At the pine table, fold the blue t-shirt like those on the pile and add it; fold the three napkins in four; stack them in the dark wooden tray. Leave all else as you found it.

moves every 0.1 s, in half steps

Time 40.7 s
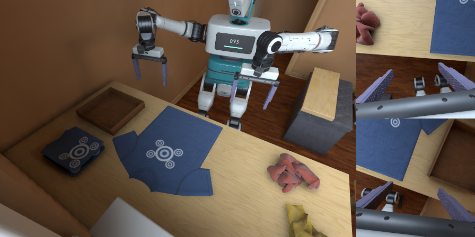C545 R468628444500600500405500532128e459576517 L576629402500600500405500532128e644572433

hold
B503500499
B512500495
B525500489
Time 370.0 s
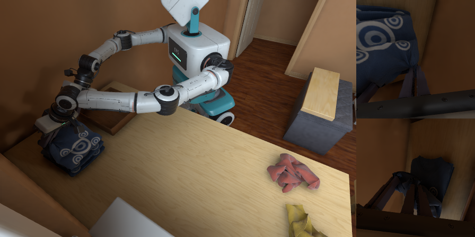C545 R386638380466571438538571560007e427597495 L373639356436576491473466410007e490598372

hold
R497504501 L497504501501498503500
R495508504 L495508504
R491514509 L492514507
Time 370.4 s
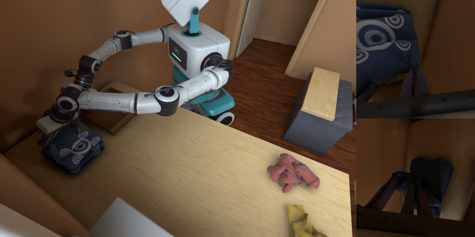C545 R386640381466571438538571560007e427598495 L372640357435575491474466409007e490598371

R487518511 L488518510501500503500
R485520510500498500500 L487522511503500504500
R487520511 L487522511503498504500
R487520511 L487520511
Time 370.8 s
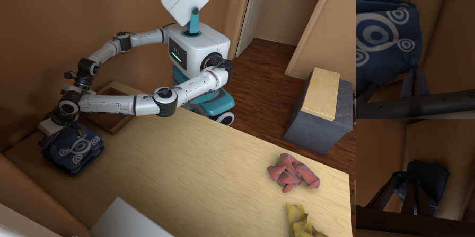C545 R383644383467571438537571560007e426600497 L369644359433574491476467409007e489601373

R487520511502500501500 L487520511501500503500
R486520513 L488522510503500504500
R486520513502498501500 L489522512503498504500
R486520513 L489520512
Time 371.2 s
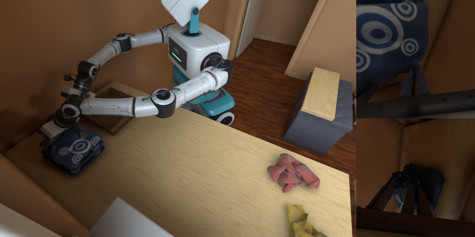C545 R379649386467571438536570562007e425602499 L366649362432572492477468408007e487604374

R489520512 L489520512501498503500
R489520512502500501500 L489522512502498505500
R489520512502498501500 L489522512
R489518512 L491518509501500503500
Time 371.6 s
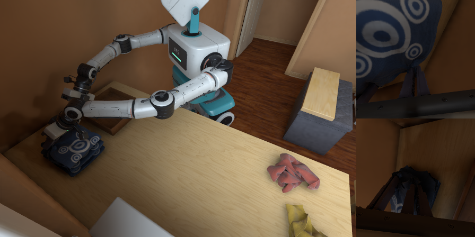C545 R377653389467572439535570563007e424605501 L364653364430571492479468408007e486606376

R492516511 L493514510
R496510507 L495512509502500501500
R495506504502500501500 L496510507
R496504503 L498508504502500501500
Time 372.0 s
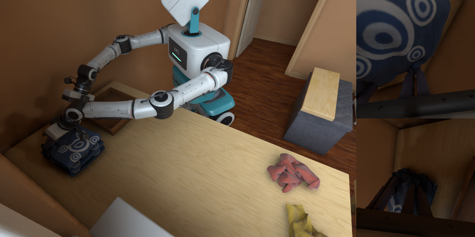C545 R376655390467572439534570563007e424606502 L363655366429570492479468407007e486608377

hold
hold
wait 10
R501500503500500500507 L498500499501500498507
R503500506500500500517 L497496496501500498517
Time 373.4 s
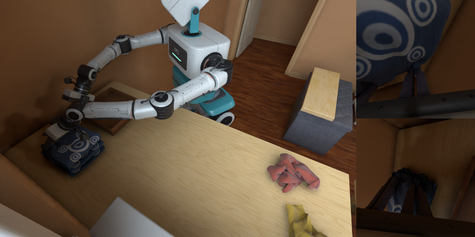C545 R376655390467572439534570563007e424606502 L363655365429570492479468407007e486608377

R502498508501500498500 L497494494500498500500
R504496509504500497512 L494494490497496501519
R508496511504500497500 L491496486496496503500
R510500515504500497500 L490498485495496504500
